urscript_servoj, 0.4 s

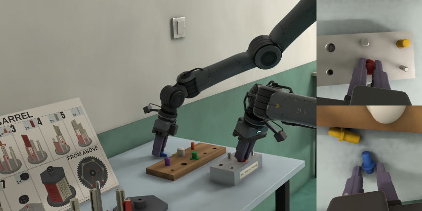R joints 40 7 -27 39 -33 -50 -120, 659 -172 20, 30 7 -95, 14 98 12, 25. L joints 4 17 -49 106 -28 -69 40, 352 -26 64, 31 -27 -91, -65 -76 0, 13. Torso joints 546. Base. Camera 288 1142 490, 26 -94 -21, -97 -25 -7
servoj([0.7049, 0.1291, -0.4718, 0.6835, -0.5691, -0.8753, -2.0990]) # right
rq_move(186) # right
servoj([0.0771, 0.2978, -0.8558, 1.8453, -0.4800, -1.2021, 0.6987]) # left
rq_move(219) # left
set_torso([0.546])
set_base([0.000, 0.000, 0.0000])

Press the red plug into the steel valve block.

servoj([0.7053, 0.1285, -0.4726, 0.6812, -0.5675, -0.8735, -2.0999]) # right
rq_move(254) # right
servoj([0.0722, 0.2859, -0.8413, 1.8411, -0.4980, -1.2132, 0.6991]) # left
rq_move(190) # left
set_torso([0.547])
set_base([0.000, 0.000, 0.0001])
